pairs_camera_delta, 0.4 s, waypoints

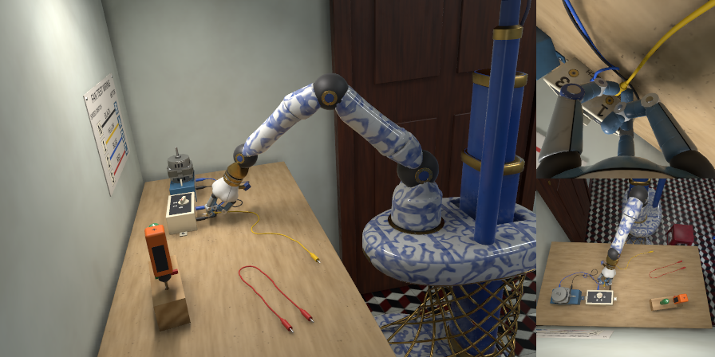R -185 118 1419, -46 74 49, 17 61 -77, 11, tips 0 -18 138, -18 -10 95, 1 2 141. Base. Camera 664, -10 -92 -39

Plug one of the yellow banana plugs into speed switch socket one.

position x=-10 y=-4 z=-5 rotation rx=+0.6 ry=+0.9 rz=-0.9 grip=+1 thumb thumb_x=+0 thumb_y=+10 thumb_z=-6 index index_x=+0 index_y=+0 index_z=+1 middle middle_x=+0 middle_y=-15 middle_z=-6 | base forward=+0 left=+0 turn_left=+0.0
